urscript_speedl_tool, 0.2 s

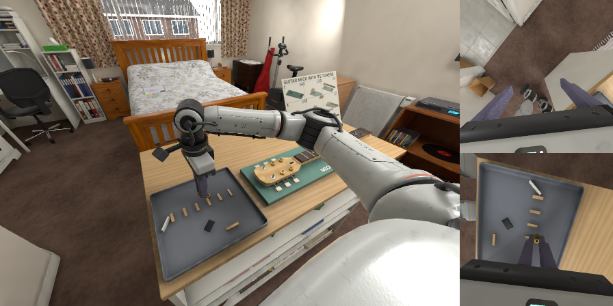R -89 413 326, 0 100 0, -52 0 85, 15. L -470 267 51, 0 100 0, 17 0 99, 128. Base. Camera 468, 0 62 78, 100 0 0

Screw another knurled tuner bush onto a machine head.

speedl(in_tool([-0.183, -0.042, -0.128, 0.00, -0.01, -1.19]), a=5) # right
rq_move(255) # right
speedl(in_tool([0.000, 0.000, 0.000, 0.00, 0.00, 0.00]), a=5) # left
rq_move(0) # left
set_base([0.000, 0.000, 0.00])
